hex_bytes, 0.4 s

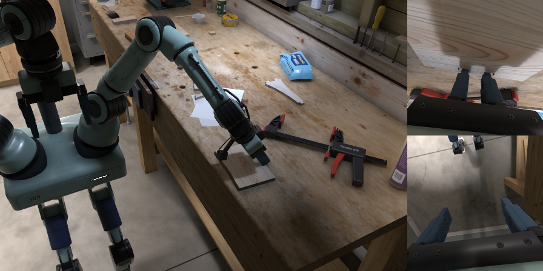R -294 442 599, 0 100 0, 90 0 44, 94. L 178 725 810, 50 85 19, -36 0 93, 25. Camera 744, 0 62 78, 100 0 0

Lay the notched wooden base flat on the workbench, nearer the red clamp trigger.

8008008008008008000007A480675D800800800FFF
